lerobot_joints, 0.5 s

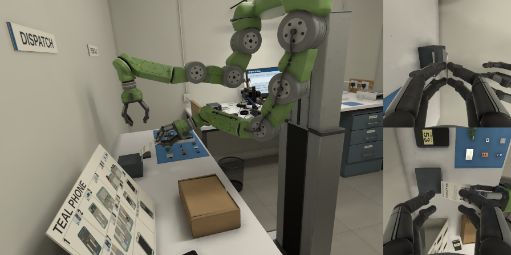R joints 1 28 62 18 120 148 -61, 610 -212 1056, -9 0 -100, -100 0 9, 45, tips 18 -31 147, 18 31 147, -18 31 147, -18 -31 147. L joints -61 13 4 80 95 75 51, 527 -183 959, 94 -3 -35, 35 0 94, 0, tips 18 6 147, 18 -7 146, -18 -6 147, -18 7 146. Torso joints 777. Base. Camera 572 847 1320, -18 -94 -29, -97 22 -8
{"right_j1.pos": 1.3, "right_j2.pos": 27.8, "right_j3.pos": 62.0, "right_j4.pos": 17.9, "right_j5.pos": 119.9, "right_j6.pos": 147.6, "right_j7.pos": -61.3, "right_grip.pos": 36, "right_thumb_x.pos": 18.2, "right_thumb_y.pos": -30.5, "right_thumb_z.pos": 146.6, "right_index_x.pos": 18.4, "right_index_y.pos": 30.8, "right_index_z.pos": 146.6, "right_middle_x.pos": -18.4, "right_middle_y.pos": 30.8, "right_middle_z.pos": 146.8, "right_ring_x.pos": -18.4, "right_ring_y.pos": -31.4, "right_ring_z.pos": 146.8, "left_j1.pos": -60.7, "left_j2.pos": 12.5, "left_j3.pos": 3.8, "left_j4.pos": 80.3, "left_j5.pos": 95.2, "left_j6.pos": 75.2, "left_j7.pos": 51.0, "left_grip.pos": 0, "left_thumb_x.pos": 18.1, "left_thumb_y.pos": 5.8, "left_thumb_z.pos": 146.8, "left_index_x.pos": 18.4, "left_index_y.pos": -7.5, "left_index_z.pos": 146.5, "left_middle_x.pos": -18.4, "left_middle_y.pos": -5.8, "left_middle_z.pos": 146.5, "left_ring_x.pos": -18.4, "left_ring_y.pos": 7.0, "left_ring_z.pos": 146.1, "t1.pos": 777.4, "forward.pos": 0.0, "left.pos": 0.0, "turn_left.pos": 0.0}

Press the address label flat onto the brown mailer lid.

{"right_j1.pos": -13.6, "right_j2.pos": 13.7, "right_j3.pos": 70.8, "right_j4.pos": 23.6, "right_j5.pos": 120.5, "right_j6.pos": 148.7, "right_j7.pos": -46.8, "right_grip.pos": 22, "right_thumb_x.pos": 18.2, "right_thumb_y.pos": -20.7, "right_thumb_z.pos": 146.6, "right_index_x.pos": 18.4, "right_index_y.pos": 21.5, "right_index_z.pos": 146.7, "right_middle_x.pos": -18.4, "right_middle_y.pos": 21.4, "right_middle_z.pos": 146.8, "right_ring_x.pos": -18.4, "right_ring_y.pos": -22.0, "right_ring_z.pos": 146.8, "left_j1.pos": -58.0, "left_j2.pos": -11.0, "left_j3.pos": 7.9, "left_j4.pos": 106.8, "left_j5.pos": 98.0, "left_j6.pos": 76.9, "left_j7.pos": 42.4, "left_grip.pos": 0, "left_thumb_x.pos": 18.1, "left_thumb_y.pos": 2.6, "left_thumb_z.pos": 145.4, "left_index_x.pos": 18.4, "left_index_y.pos": -2.5, "left_index_z.pos": 144.5, "left_middle_x.pos": -18.4, "left_middle_y.pos": -1.2, "left_middle_z.pos": 144.5, "left_ring_x.pos": -18.4, "left_ring_y.pos": 2.8, "left_ring_z.pos": 144.3, "t1.pos": 776.7, "forward.pos": 0.0, "left.pos": 0.0, "turn_left.pos": 0.0}
